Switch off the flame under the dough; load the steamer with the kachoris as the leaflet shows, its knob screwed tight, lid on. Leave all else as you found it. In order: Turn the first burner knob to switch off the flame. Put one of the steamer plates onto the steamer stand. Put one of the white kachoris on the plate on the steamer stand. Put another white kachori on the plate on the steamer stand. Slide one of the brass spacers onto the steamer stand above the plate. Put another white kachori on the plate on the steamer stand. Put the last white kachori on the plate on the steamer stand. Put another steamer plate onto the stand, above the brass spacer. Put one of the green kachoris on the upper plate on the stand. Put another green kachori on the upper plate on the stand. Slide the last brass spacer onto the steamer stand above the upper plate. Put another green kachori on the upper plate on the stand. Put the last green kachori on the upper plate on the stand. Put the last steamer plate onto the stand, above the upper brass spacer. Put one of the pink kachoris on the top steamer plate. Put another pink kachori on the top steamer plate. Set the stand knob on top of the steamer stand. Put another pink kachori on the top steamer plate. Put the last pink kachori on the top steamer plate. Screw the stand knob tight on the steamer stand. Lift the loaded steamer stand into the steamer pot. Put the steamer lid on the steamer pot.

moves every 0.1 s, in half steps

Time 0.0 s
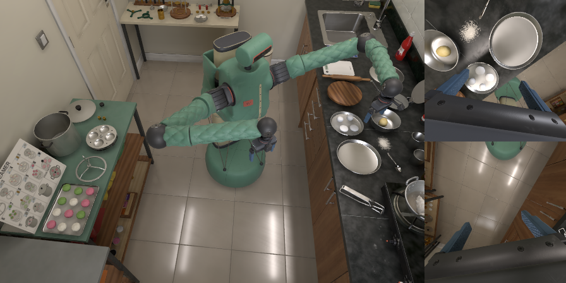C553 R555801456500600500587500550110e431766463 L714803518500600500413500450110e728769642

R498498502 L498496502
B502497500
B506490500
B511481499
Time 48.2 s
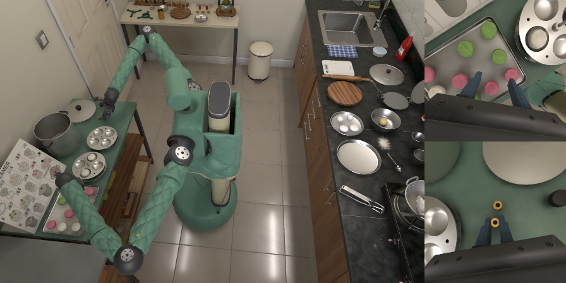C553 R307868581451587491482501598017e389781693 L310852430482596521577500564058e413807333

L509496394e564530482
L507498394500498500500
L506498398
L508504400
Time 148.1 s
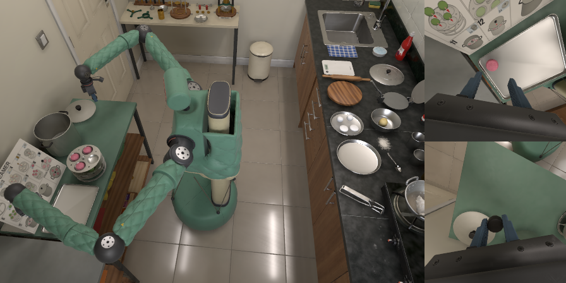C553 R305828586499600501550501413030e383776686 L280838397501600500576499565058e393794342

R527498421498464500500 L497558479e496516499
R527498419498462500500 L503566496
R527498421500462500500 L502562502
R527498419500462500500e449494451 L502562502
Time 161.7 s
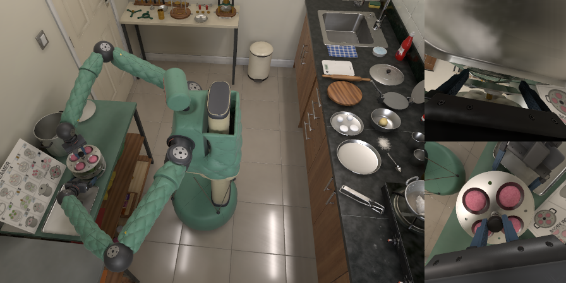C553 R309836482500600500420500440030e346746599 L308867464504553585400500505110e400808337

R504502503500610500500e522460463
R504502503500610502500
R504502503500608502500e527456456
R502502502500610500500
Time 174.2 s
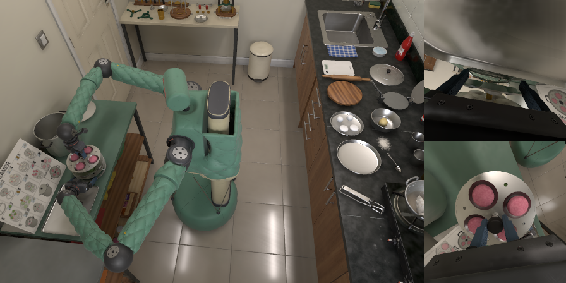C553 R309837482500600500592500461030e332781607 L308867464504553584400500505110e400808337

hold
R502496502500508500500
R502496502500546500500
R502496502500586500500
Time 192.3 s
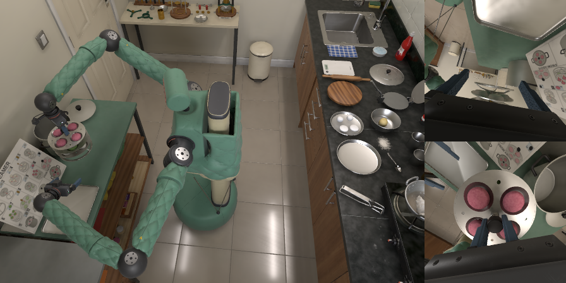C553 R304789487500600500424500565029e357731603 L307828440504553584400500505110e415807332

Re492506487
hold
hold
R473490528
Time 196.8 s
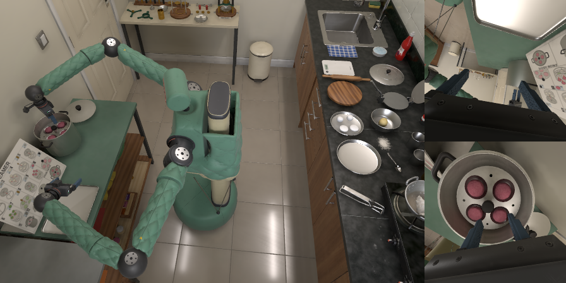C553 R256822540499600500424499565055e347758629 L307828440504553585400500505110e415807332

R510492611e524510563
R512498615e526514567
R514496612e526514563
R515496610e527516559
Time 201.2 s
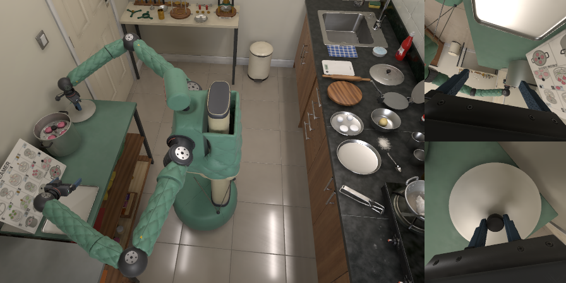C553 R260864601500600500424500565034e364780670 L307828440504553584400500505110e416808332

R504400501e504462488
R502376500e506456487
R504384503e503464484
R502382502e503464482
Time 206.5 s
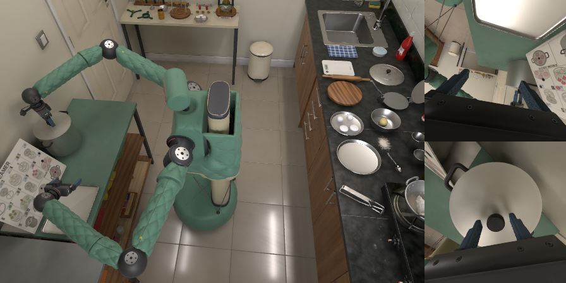C553 R255822531500600500424500565059e345758621 L307828440504553584400500505110e415807332

R514408500500500500522
R545404497e521460495
R578430496500500502521e528460515
R594450495e530466525
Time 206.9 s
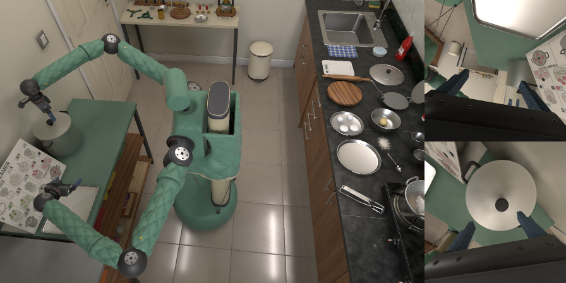C553 R264805530499600500424499565102e351749624 L307828440504553585400500505110e416808332

R594464495500500500508e524474524
R569478497e516484515
R545486497e506494503
R522494500e497504495
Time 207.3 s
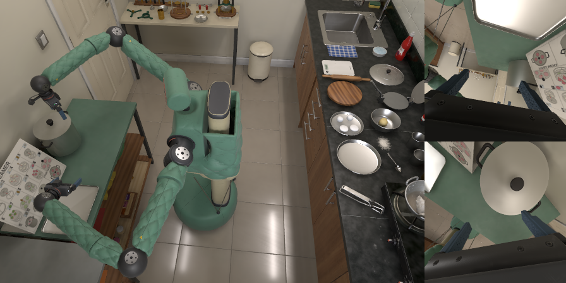C553 R279799529499600500424499565110e357743630 L307828440504553584400500505110e415807332

Re491506490
hold
hold
hold
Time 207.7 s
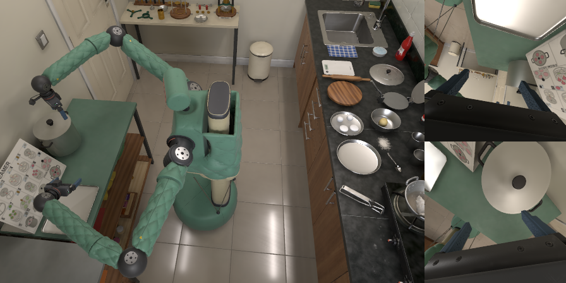C553 R279799529499600500424499565110e357743630 L307828440504553584400500505110e415807332

hold
hold
hold
hold
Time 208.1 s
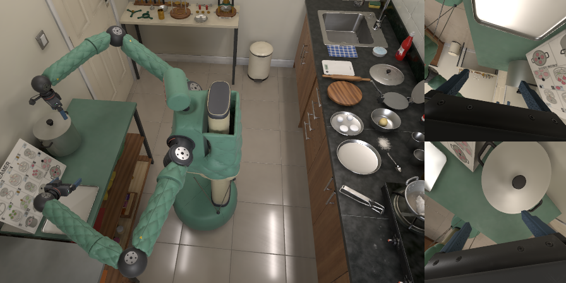C553 R279799529499600500424499565110e357743630 L307828440504553584400500505110e415807332

done
